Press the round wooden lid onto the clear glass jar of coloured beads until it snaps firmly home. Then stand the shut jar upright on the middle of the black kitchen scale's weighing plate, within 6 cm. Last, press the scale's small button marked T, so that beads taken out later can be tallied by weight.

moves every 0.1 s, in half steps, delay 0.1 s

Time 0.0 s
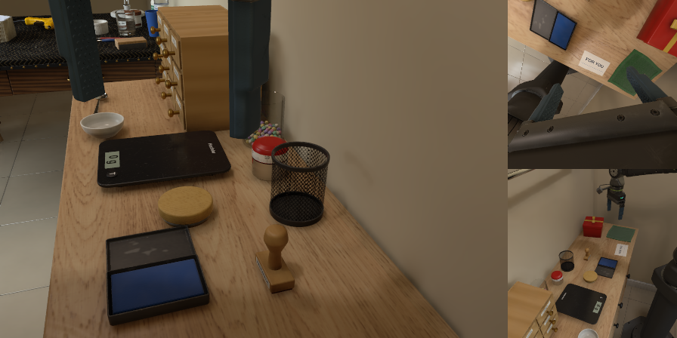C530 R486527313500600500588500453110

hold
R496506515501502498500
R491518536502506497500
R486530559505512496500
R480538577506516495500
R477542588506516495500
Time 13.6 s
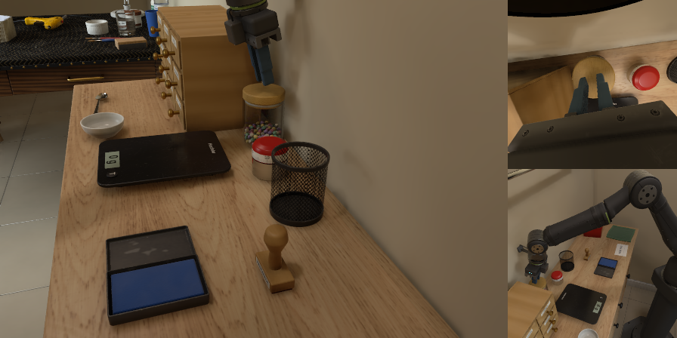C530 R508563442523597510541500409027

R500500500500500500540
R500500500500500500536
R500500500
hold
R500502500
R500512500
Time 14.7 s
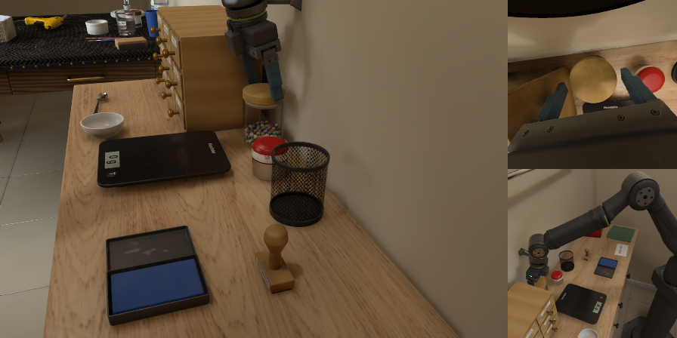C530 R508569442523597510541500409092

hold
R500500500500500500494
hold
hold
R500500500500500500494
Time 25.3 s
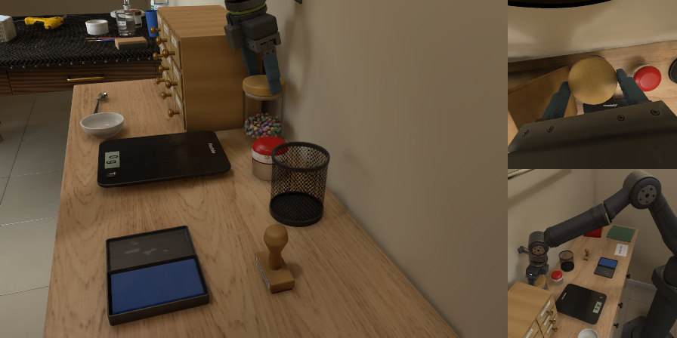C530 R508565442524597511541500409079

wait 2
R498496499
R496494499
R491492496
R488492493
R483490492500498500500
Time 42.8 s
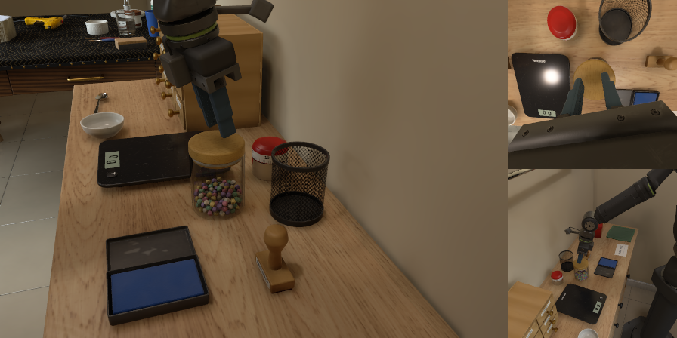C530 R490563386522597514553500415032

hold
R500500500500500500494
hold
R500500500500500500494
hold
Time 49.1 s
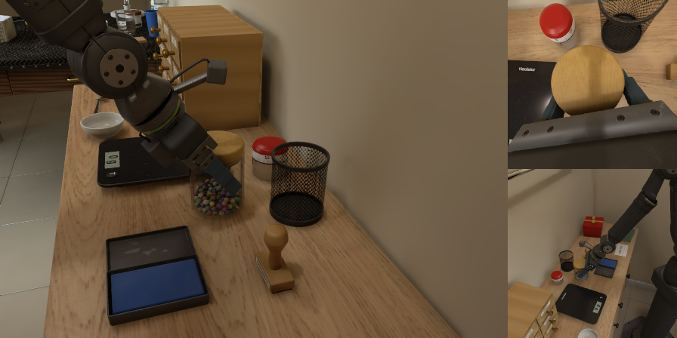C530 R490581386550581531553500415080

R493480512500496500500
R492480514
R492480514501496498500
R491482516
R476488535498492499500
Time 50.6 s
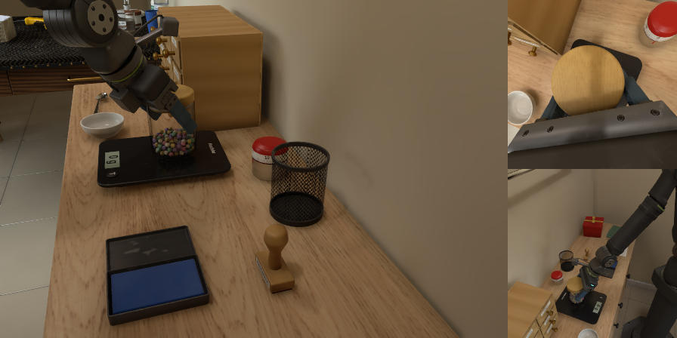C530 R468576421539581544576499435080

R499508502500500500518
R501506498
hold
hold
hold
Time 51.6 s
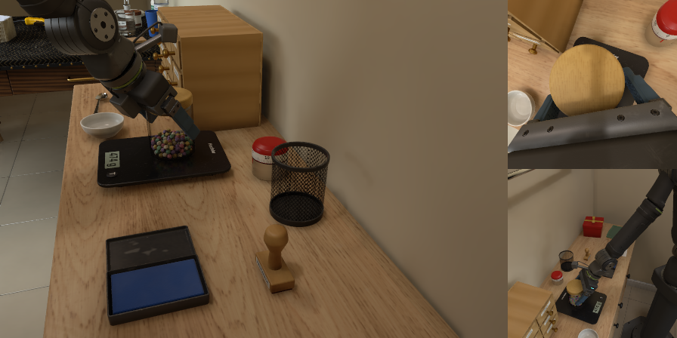C530 R467578422538581545577499436098

R486496485490500507500
R472494471481500516500
R464494468477498520500
R459498464475498524500
R459500464473500522500
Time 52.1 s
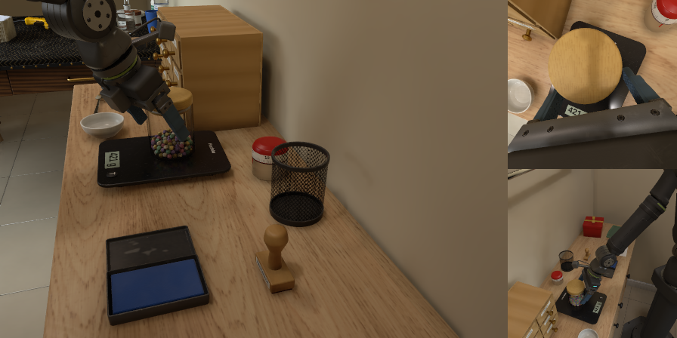C530 R462577417530589535577499436098

R459504464473500522460
R458506463473500522460
R458508463473500522460
R461510466474500521500
R466510469477498520500
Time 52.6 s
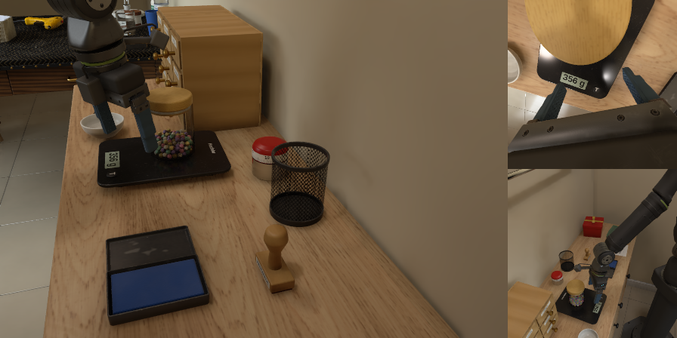C530 R451578407510599511577500437098

R478506479485498514460
R492504491494500505460
R498502499500500500460
R500500500500500500479
hold
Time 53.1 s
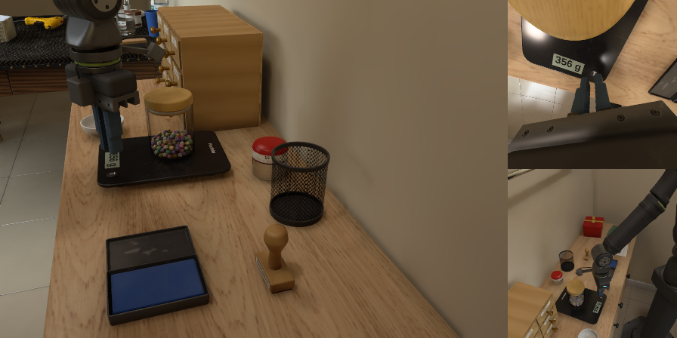C530 R446580402500600500578500437000

hold
R498522496
R493544492
R493544492
R495534496
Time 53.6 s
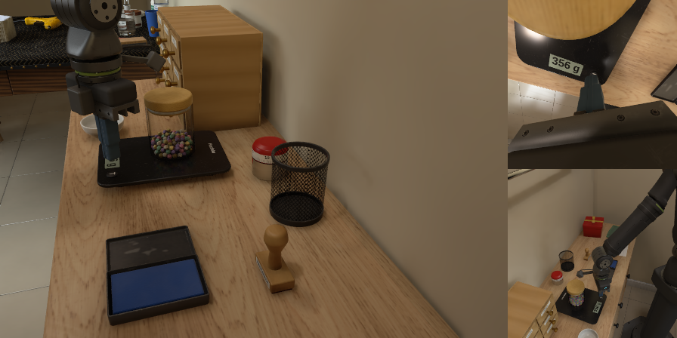C530 R445584402500600500578500437000

R500526500
R500524500
R500512500
hold
hold
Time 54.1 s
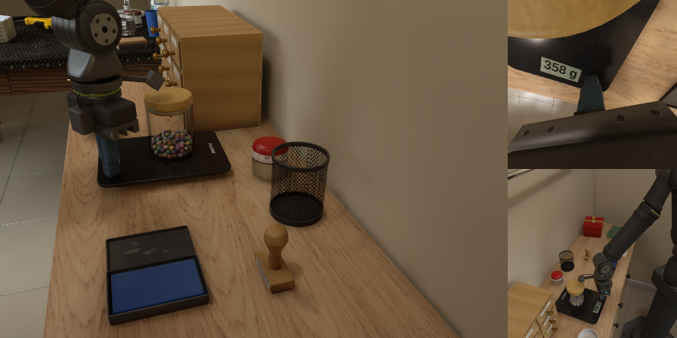C530 R445590401500600500578500437000

R500488500
R500466500500500500540
R500438497501500498540
R496422495500500500540
R490414490500500500540
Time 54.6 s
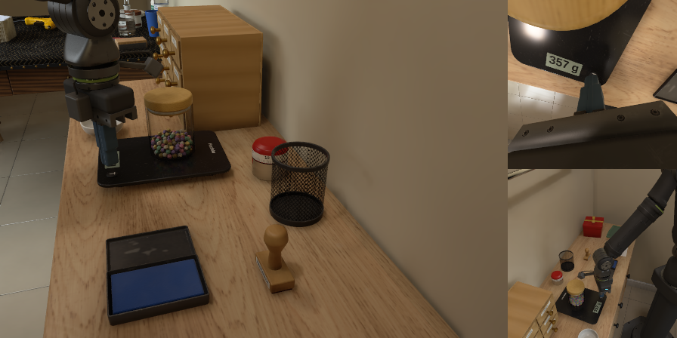C530 R445583401500600500578500437000

R490414487500500500540
R488418483500500500540
R488424486500500500540
R490436487499500502540
R493456492499500502527
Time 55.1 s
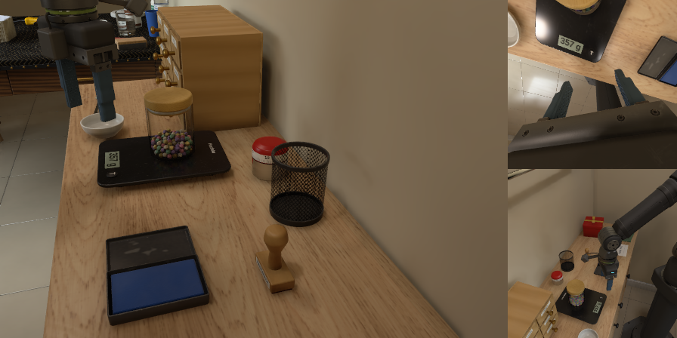C530 R442560397501600500578500437083

R498480496
R498494499
hold
hold
hold
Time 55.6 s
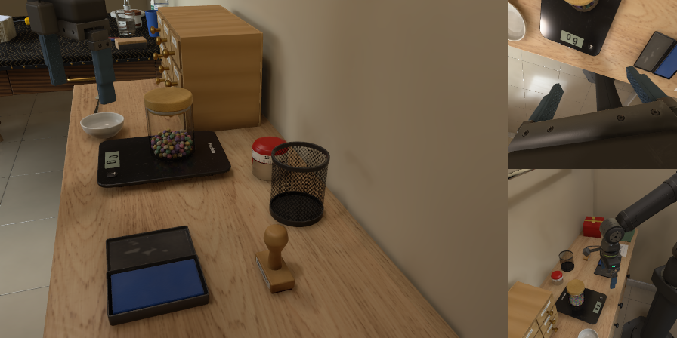C530 R441554396500600500578500437110

hold
hold
hold
hold
hold
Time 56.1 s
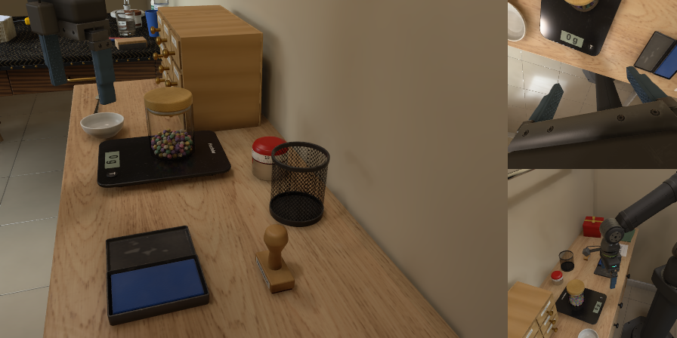C530 R441554396500600500578500437110

done
